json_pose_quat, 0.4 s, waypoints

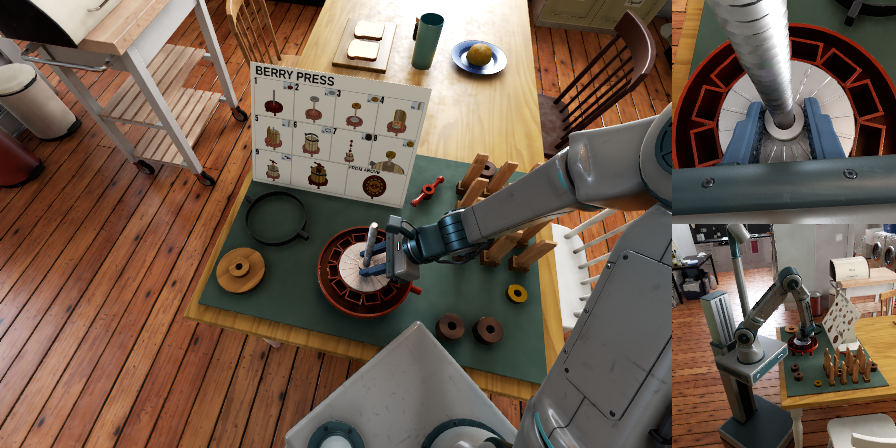R 180 374 108, -50 45 -74, 67 74 0, 32. Base. Head 52 61. Camera -37 201 764, 30 39 -87, 79 -61 0
{"arm": {"position": [0.180, 0.374, 0.108], "rotation": [0.339, -0.334, -0.870, -0.130], "gripper": 0.032}, "base": [0.000, 0.000, 0.000], "head": [0.911, 1.062]}

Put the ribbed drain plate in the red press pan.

{"arm": {"position": [0.180, 0.374, 0.103], "rotation": [0.336, -0.334, -0.871, -0.129], "gripper": 0.053}}
